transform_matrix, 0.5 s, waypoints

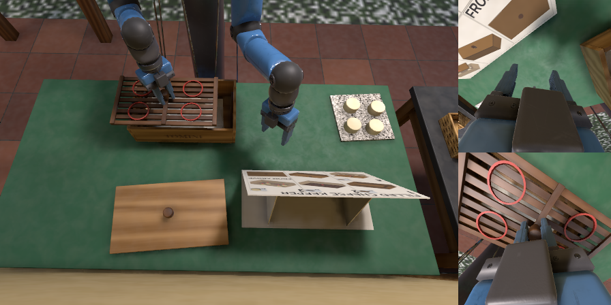R 360 34 151, 12 16 -98, 82 -57 1, 27. L 382 402 133, 15 9 -99, -47 -87 -15, 68. Base. Camera 779 359 847, -38 -10 -92, -27 96 1
right matrix: 0.558 0.821 0.119 0.360 0.805 -0.570 0.161 0.034 0.200 0.006 -0.980 0.151; gripper: 0.027
left matrix: 0.872 -0.466 0.148 0.382 -0.480 -0.873 0.086 0.402 0.089 -0.146 -0.985 0.133; gripper: 0.068
base: 0.000 0.000 0.000

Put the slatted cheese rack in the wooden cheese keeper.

right matrix: 0.566 0.816 0.121 0.340 0.800 -0.578 0.160 0.076 0.200 0.006 -0.980 0.146; gripper: 0.001
